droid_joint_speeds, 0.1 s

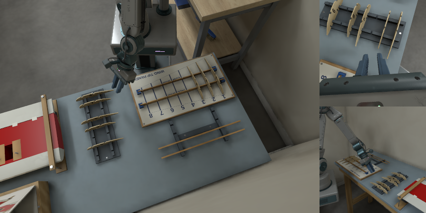R joints -49 12 -45 140 -61 21 -70, 450 -50 92, 38 -40 -83, -74 -68 -1, 20. Torso joints 487. Base. Camera 838 153 853, -37 -2 -93, -2 100 -1

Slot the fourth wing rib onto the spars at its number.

[0.69, 0.27, 0.04, -0.23, 0.53, -0.08, -0.34, 0.82, 0.000, 0.000, 0.000, 0.00]
